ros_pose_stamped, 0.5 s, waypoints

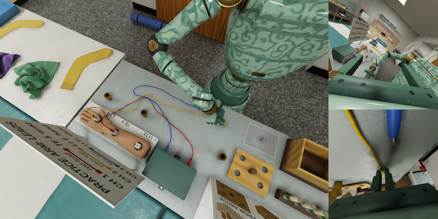R 374 -105 18, 11 66 -74, -99 17 0, 11. L 497 118 417, -17 -98 -7, -89 12 44, 110. Base. Camera 656 -313 737, -36 -12 -93, -24 97 -3
right_pose: {position: {x: 0.3742, y: -0.1053, z: 0.0179}, orientation: {x: -0.602, y: 0.713, z: 0.232, w: 0.275}}
right_gripper: {position: 0.0105}
left_pose: {position: {x: 0.4965, y: 0.1183, z: 0.4170}, orientation: {x: 0.585, y: -0.439, z: 0.311, w: 0.607}}
left_gripper: {position: 0.1100}
base: {forward: 0.0000, left: 0.0000, turn_left: 0.000}

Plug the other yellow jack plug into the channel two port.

right_pose: {position: {x: 0.3770, y: -0.1127, z: 0.0492}, orientation: {x: -0.589, y: 0.723, z: 0.228, w: 0.279}}
right_gripper: {position: 0.0000}
left_pose: {position: {x: 0.4966, y: 0.1182, z: 0.4169}, orientation: {x: 0.585, y: -0.439, z: 0.311, w: 0.607}}
base: {forward: 0.0001, left: 0.0000, turn_left: 0.000}
